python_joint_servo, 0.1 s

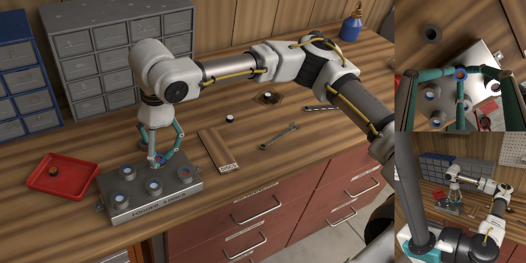R joints 98 16 -83 102 93 -98 -109, 554 63 59, 0 0 -100, -97 -26 0, 24, tips 0 -18 199, 16 9 199, -17 10 200. Torso joints 279. Camera 64 313 725, 56 -42 -72, -57 -82 4
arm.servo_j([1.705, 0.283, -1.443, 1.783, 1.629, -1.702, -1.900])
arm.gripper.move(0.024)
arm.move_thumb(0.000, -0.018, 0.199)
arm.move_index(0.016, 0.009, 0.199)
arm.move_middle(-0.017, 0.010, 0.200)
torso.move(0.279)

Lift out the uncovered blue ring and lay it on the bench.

arm.servo_j([1.718, 0.281, -1.431, 1.777, 1.643, -1.715, -1.901])
arm.gripper.move(0.010)
arm.move_thumb(0.000, -0.011, 0.197)
arm.move_index(0.006, 0.003, 0.196)
arm.move_middle(-0.007, 0.004, 0.196)
